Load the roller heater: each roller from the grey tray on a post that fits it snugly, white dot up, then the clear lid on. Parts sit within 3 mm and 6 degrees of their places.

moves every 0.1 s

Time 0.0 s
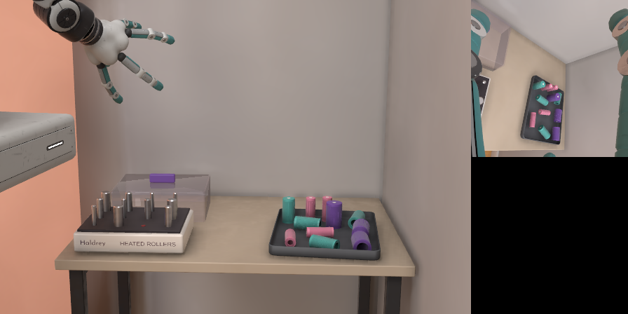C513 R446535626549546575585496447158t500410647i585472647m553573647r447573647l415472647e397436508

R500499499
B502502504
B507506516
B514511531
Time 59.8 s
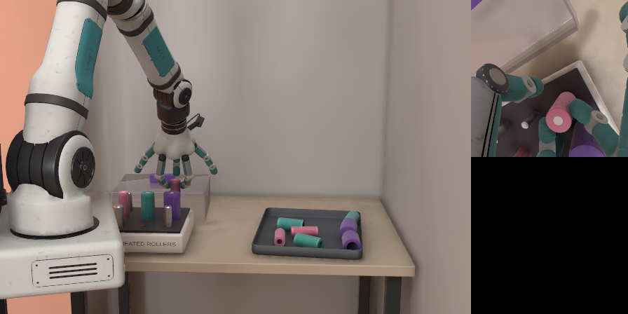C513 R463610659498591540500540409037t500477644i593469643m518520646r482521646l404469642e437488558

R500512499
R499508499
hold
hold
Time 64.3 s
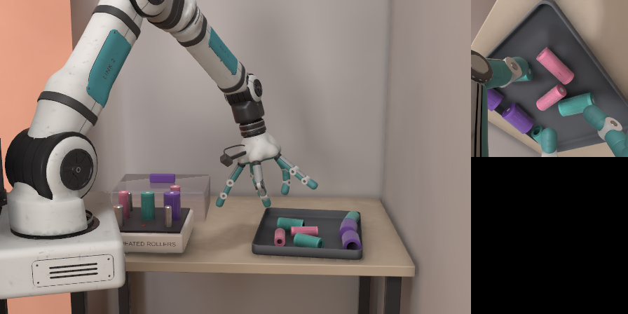C513 R521613632526597495517501598074t500455647i613464629m526536647r473536647l388464630e455498566

R524508489483467498500
R524509489483467499500
R523509488482467501500
R523510488481467502500
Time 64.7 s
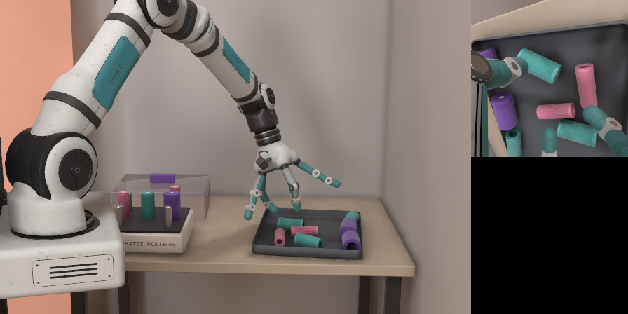C513 R532617627531594484467526591074t500455647i613464629m526536647r473536647l388464630e460503569

R524511489481468502500
R521512490483472503500
R517513491485477503500
R510510494491485502500
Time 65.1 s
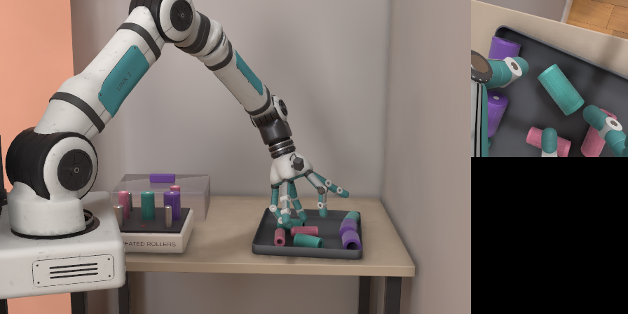C513 R542623623535590474432544559074t500455647i613464629m526536647r473536647l388464630e466510573

hold
R500499498499499500500
R499498499
hold
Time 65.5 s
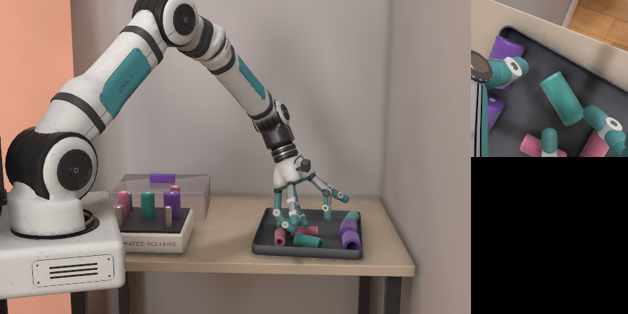C513 R543624622536589472429545554074t500455647i613464629m526536647r473536647l388464630e466511574

R499499499
R499504499501500499500
R499512500
R499516500
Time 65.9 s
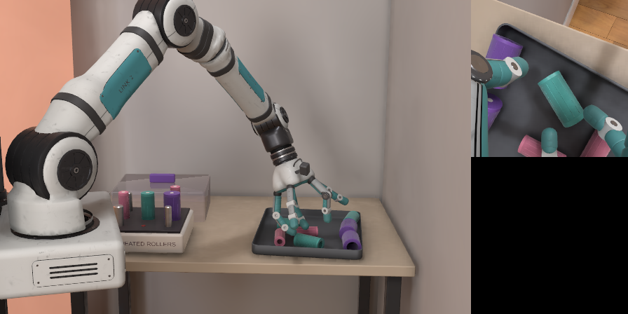C513 R543627622536589473429545554074t500455647i613464629m526536647r473536647l388464630e467512575

R500517500t500501500m500499500r501499500l499500499
R500514499t500503499i499500501m499498499
R499509499t500501500i500499500m500499500
R499504499i500499500l497499497
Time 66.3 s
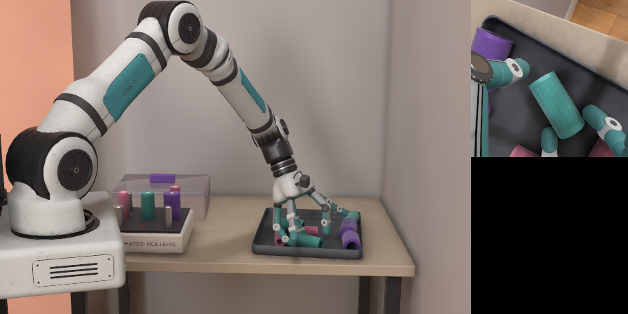C513 R543633622537589473429545554071t500457646i613463629m526535646r474536647l389464631e468515577

Ri501500500m499500500l497499497
Rm499500500
Rt500503500m498498500r501498500l499499499
Rt500506500m497496500r503496500
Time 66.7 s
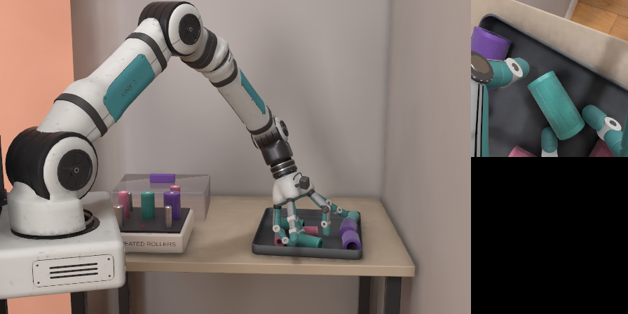C513 R543634623537589473429545554072t500456647i613463629m525535646r474536647l388464630e468515577

Rr503496500
Rt500504500m498496500r503496500l499500499
Rt500503499i500500499r501498499l500501500
Ri499500501r501499499l502501502
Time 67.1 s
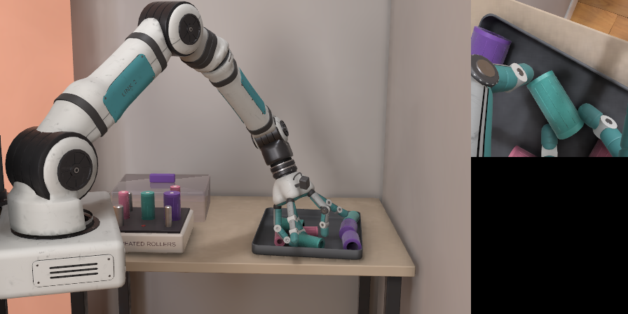C513 R543634623537589473429545554060t500463647i611464631m523531647r477531647l388464630e468515577

Rt500501500i502499498m499499500r501499500l498499498
Rt500499501
Ri503499497l497499497
Rt500499500m498500500r502499500l499500499
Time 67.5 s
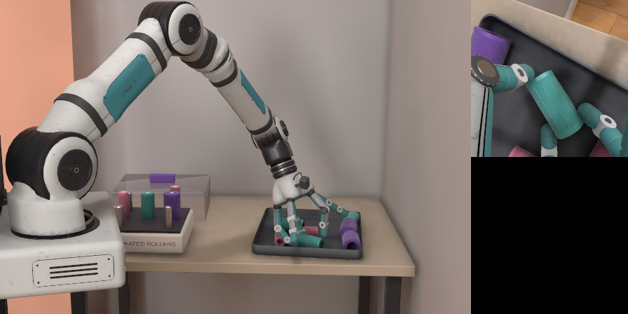C513 R543634623537589473429545554059t500463647i612463630m523530647r477531647l387463629e468515577

hold
R499498498500501500500r502499500
R499495498l498499498
R499490498499500500500m498499500
